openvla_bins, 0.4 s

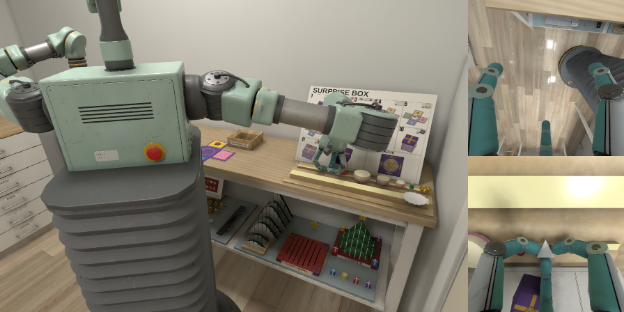R 343 52 1005, 4 90 44, -50 -36 78, 21, tips 0 -18 133, 16 9 133, -16 10 132. L -551 -183 1073, 4 90 44, 99 -8 6, 142, tips 0 82 147, 71 -41 147, -71 -41 147. Base. Camera 1342, -4 -90 -44

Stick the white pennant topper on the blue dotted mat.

128 128 128 128 128 128 24 128 130 127 125 126 127 131 126 127 128 128 128 128 128 128 255 128 128 128 128 128 128 128 128 128 128 128 128
